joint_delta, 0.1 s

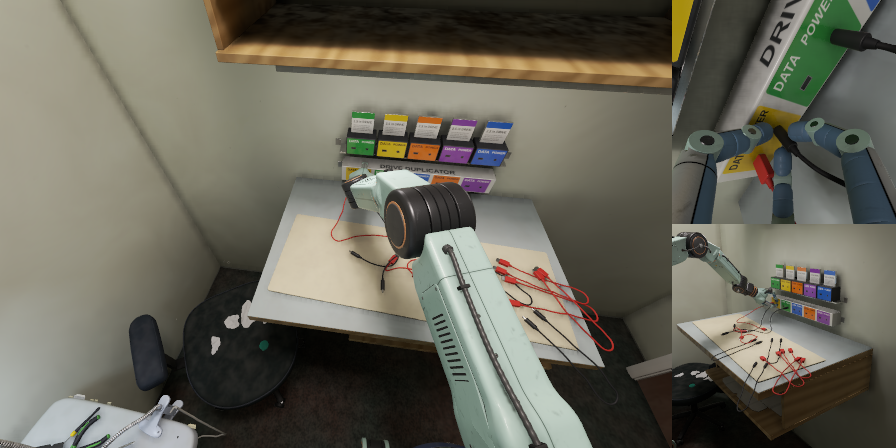R joints -21 64 62 73 -22 119, 798 229 910, 84 -3 -55, -55 0 -84, 18, tips 0 -21 145, 16 4 143, -13 6 143. Torso joints 306. Base. Head 8 50. Camera 46 221 1555, 64 9 -77, 14 -99 0

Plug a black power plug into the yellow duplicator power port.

R494507551263420738503t500495501i500500500m501500499 B500500500
